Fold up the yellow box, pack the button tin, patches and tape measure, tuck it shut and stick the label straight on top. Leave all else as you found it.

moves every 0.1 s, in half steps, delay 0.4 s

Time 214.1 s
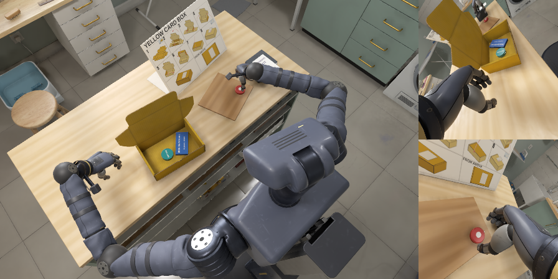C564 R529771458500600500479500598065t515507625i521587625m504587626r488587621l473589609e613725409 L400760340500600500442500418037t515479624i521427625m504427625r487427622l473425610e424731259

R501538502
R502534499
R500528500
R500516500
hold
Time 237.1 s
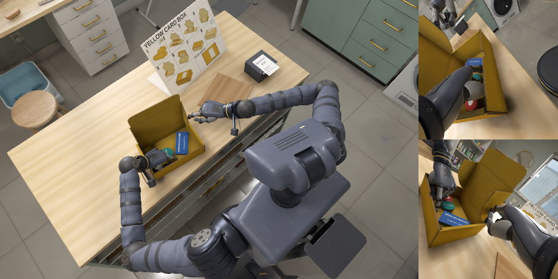C564 R481764399452587511415451520000t533578595i527607622m506540564r490537559l478538555e603731410 L444789357503600503429504430000t533422594i529390621m505460564r490462559l478463555e436749264

R476510514502508506500
R494504506
Ri499501500 Li500508503
Ri498501500 Li501508503
Ri498500501
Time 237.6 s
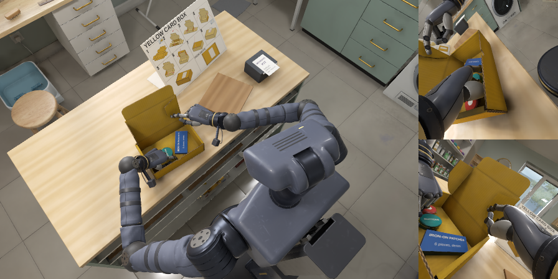C564 R467766401442579521427438528000t533578595i532612620m506540564r490537559l478538555e592747402 L443789357503600503430504429000t533422594i526388621m505460564r490462559l478463555e436749264

Ri497500501 Li502509503
Ri497500500 Li502509503
R515498497498496494500i496499500 Li502510503
R543492489496488486500 Li503510503
R563488490493482483500
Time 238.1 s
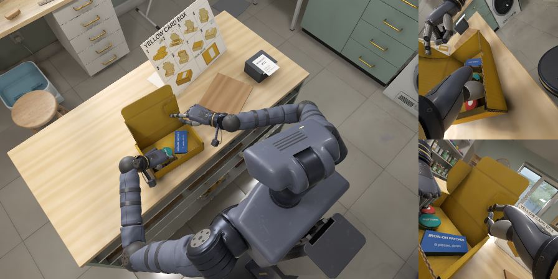C564 R467766401442578522427438528000t533578595i531612621m506540564r490537559l478538555e592747402 L443789357503600503430504429000t533422594i527388621m505460564r490462559l478463555e436749264

R570488504493480478500 Li503511503
R570486516493478476500
R570484523494476473500i501500500
R569482521495474470500i501499500 Li503511504
R564478517496474472500i501499500
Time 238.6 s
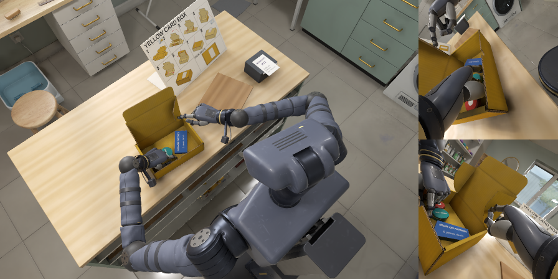C564 R480764399450586513417448520000t533578595i527611621m506540564r490537559l478538555e602734409 L443789357503600503430504429000t533422594i528389621m505460564r490462559l478463555e436749264

R556478516498474475500
R535484510497482485500
hold
Li503512504
R497500499499500498500
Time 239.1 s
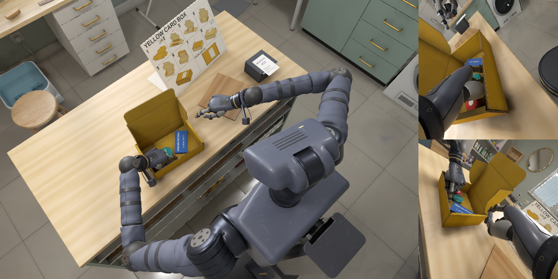C564 R498759404471596501404471501000t533578595i528609621m506540564r490537559l478538555e614707414 L443789357503600503430504428000t533422594i528389621m505460564r490462559l478463555e436749264

R498500501e497492502
hold
Li502511503
hold
hold
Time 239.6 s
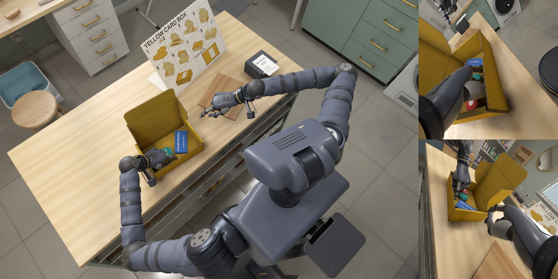C564 R500759404474597499403474498000t533578595i528610621m506540564r490537559l478538555e614705414 L443789357503600503430504428000t533422594i529389621m505460564r490462559l478463555e436749264

R499500498 Li502512503
hold
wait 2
R489502534500490500500 L502482492
R478504568502478499500 L502446492
R470506585502474499500 L498416501i500503501
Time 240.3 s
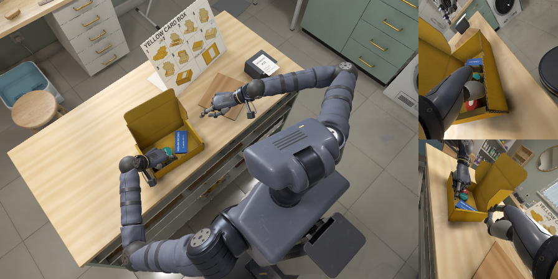C564 R500758404474597499403474498000t533578595i528610621m506540564r490537559l478538555e614704414 L443789358503600503430504428000t533422594i529390621m505460564r490462559l478463555e436749264

R465508588500470500500e442536514 L498402501i499492498
R458512585498466501500 L500398500500496500500i498490497
R443520566498460504500 L504406502504482499500
R430524551499456506500 L507416503508470497500
R426528532499460506500 L507432503509464496500i500499500
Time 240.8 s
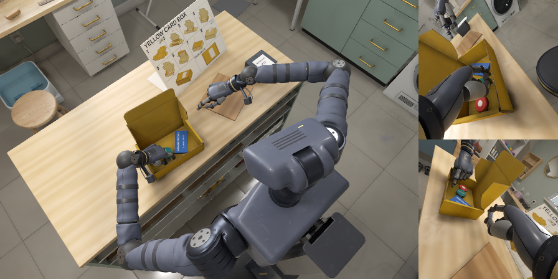C564 R494760421475597495405475480000t533578595i528610621m506540564r490537559l478538555e605707417 L443773357500600501430501429000t533422594i530398624m505460564r490462559l478463555e432744266

R427528517499464506500 L505446504509460496500
R428526504501468504500 L508450504511458495500
R426522475501478502500 L511444505514454496500
R422522444502486499500e419500475 L513438506514450496500
R421520432503488501500 L514434507514446496500
